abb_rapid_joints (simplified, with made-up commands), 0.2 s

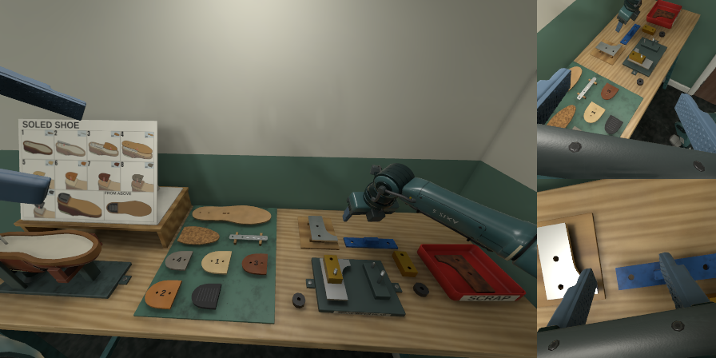R joints 74 31 -77 78 -119 71 35, 629 -152 100, 42 9 -90, 22 -98 1, 67. L joints 42 80 33 134 -50 89 4, 244 238 466, 56 -61 -56, -81 -53 -23, 110. Torso joints 463. Base. Camera 117 18 532, 83 17 -54, 21 -98 0
T_ROB_R: MoveAbsJ [74.0,30.6,-77.1,77.6,-119.0,70.6,34.8], v10, fine, tool0;
T_ROB_R: g_MoveTo 66.6;
T_ROB_L: MoveAbsJ [41.7,80.3,33.4,134.3,-49.5,89.4,3.5], v10, fine, tool0;
T_ROB_L: g_MoveTo 110.0;
Set_torso [462.9];
Set_base [0.0,0.0,0.0];

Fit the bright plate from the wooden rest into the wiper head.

T_ROB_R: MoveAbsJ [74.5,21.8,-78.0,70.3,-120.8,70.3,36.6], v300, fine, tool0;
T_ROB_L: MoveAbsJ [41.7,80.2,33.4,134.3,-49.5,89.5,3.5], v10, fine, tool0;
